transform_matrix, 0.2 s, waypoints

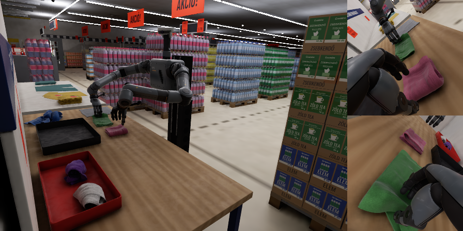R 536 -248 37, 1 6 -100, 11 99 6, 35, tips 17 21 124, 26 73 125, 6 73 125, -15 73 121. L 537 212 118, -1 -17 -99, 0 99 -17, 55, tips 17 -11 123, 27 -82 125, 6 -83 125, -16 -83 121. Base. Camera 1008 1384 537, -58 -76 -29, -80 60 4
right matrix: -0.994 0.107 0.007 0.536 0.108 0.992 0.064 -0.248 0.000 0.065 -0.998 0.037; gripper: 0.035; thumb: 0.017 0.021 0.124; index: 0.026 0.073 0.125; middle: 0.006 0.073 0.125; ring: -0.015 0.073 0.121
left matrix: -1.000 0.003 -0.010 0.537 0.005 0.986 -0.170 0.212 0.009 -0.170 -0.985 0.118; gripper: 0.055; thumb: 0.017 -0.011 0.123; index: 0.027 -0.082 0.125; middle: 0.006 -0.083 0.125; ring: -0.016 -0.083 0.121
base: 0.000 0.000 0.000

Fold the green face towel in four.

right matrix: -0.994 0.108 0.000 0.536 0.108 0.993 0.048 -0.249 0.006 0.048 -0.999 0.042; gripper: 0.044; thumb: 0.017 0.014 0.124; index: 0.027 0.079 0.125; middle: 0.006 0.079 0.125; ring: -0.016 0.079 0.121
left matrix: -1.000 0.003 -0.009 0.537 0.005 0.986 -0.170 0.212 0.009 -0.170 -0.985 0.119; index: 0.027 -0.081 0.125
